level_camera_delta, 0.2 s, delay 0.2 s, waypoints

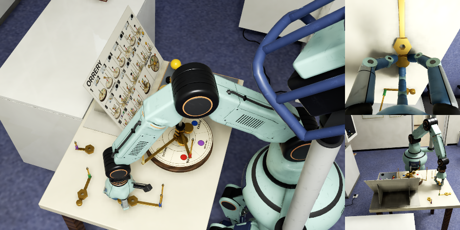R -116 1248 532, 0 100 0, -63 0 -77, 24, tips 0 -20 144, 18 10 145, -17 9 145. Base. Camera 1265, 4 82 58, 100 -4 0

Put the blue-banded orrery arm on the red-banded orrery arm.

R500440500500499499485t500529482i464478471m535481473 B499500500
